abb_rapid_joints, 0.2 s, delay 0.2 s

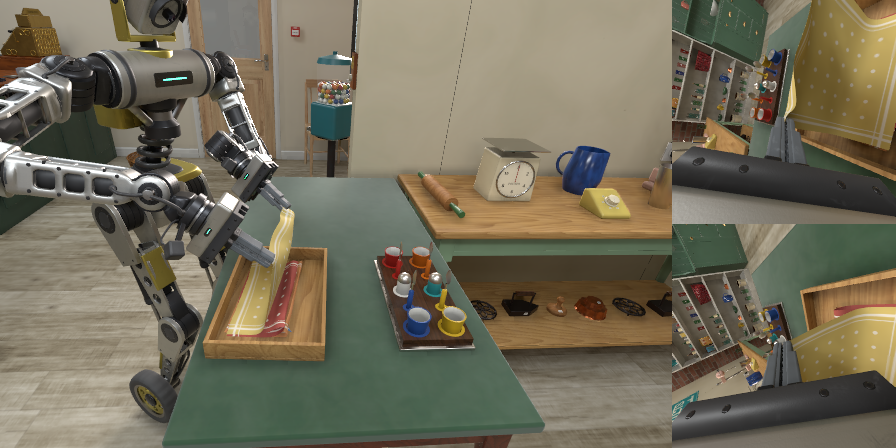R joints 61 65 -75 100 63 -27 -73, 574 -264 186, 73 37 -58, -53 -25 -81, 1. L joints 28 -2 -60 105 -26 -91 -19, 468 -51 177, 84 0 -54, -52 -26 -81, 2. Torso joints 429. Base. Camera 914 -700 543, -38 80 -46, 89 45 4
T_ROB_R: MoveAbsJ [60.8,65.0,-74.6,99.8,62.9,-27.4,-73.0], vmax, fine, tool0;
T_ROB_R: g_MoveTo 1.1;
T_ROB_L: MoveAbsJ [28.3,-2.4,-60.1,104.8,-26.1,-91.2,-19.0], vmax, fine, tool0;
T_ROB_L: g_MoveTo 1.5;
Set_torso [428.8];
Set_base [0.0,0.0,0.0];

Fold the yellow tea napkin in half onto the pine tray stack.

T_ROB_R: MoveAbsJ [62.1,59.2,-75.4,93.6,63.5,-30.1,-74.3], vmax, fine, tool0;
T_ROB_R: g_MoveTo 0.2;
T_ROB_L: MoveAbsJ [28.9,-0.5,-56.6,102.1,-21.4,-86.5,-19.6], vmax, fine, tool0;
T_ROB_L: g_MoveTo 0.0;
Set_base [-0.3,0.0,0.0];
